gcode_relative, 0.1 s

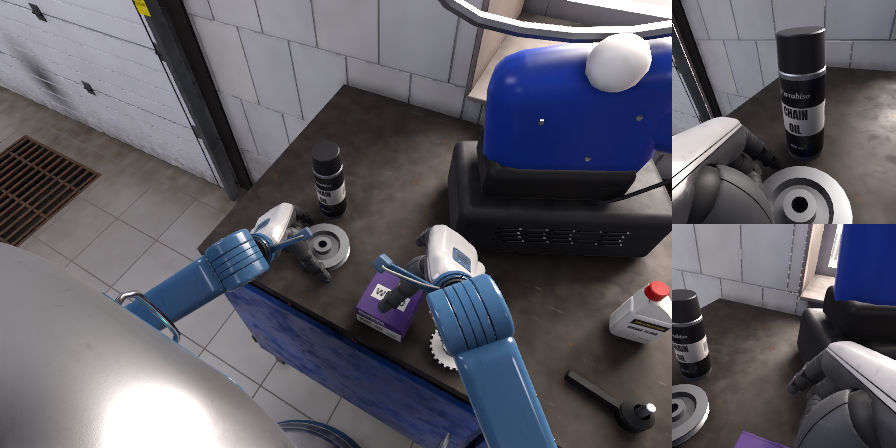R 515 -80 988, 1 47 -88, 100 0 1, 93, tips 21 -11 176, 22 144 177, 9 62 106, -14 57 94, -30 55 85. L 529 142 893, 34 -33 -88, -70 -71 0, 95, tips 22 13 176, 22 -145 177, 9 -62 106, -14 -57 94, -31 -55 85. Camera 156 -217 1673, 46 36 -81, 52 -85 -9

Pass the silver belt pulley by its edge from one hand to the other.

T1 G91 G1 X0.0 Y0.0 Z0.0 A0.0 B0.0 C0.0 S92.7
T2 G91 G1 X0.0 Y0.0 Z0.0 A0.0 B0.0 C0.0 S92.5
T2 M100 (thumb) 0.1 -2.0 0.5
T2 M100 (index) 0.1 4.8 0.9
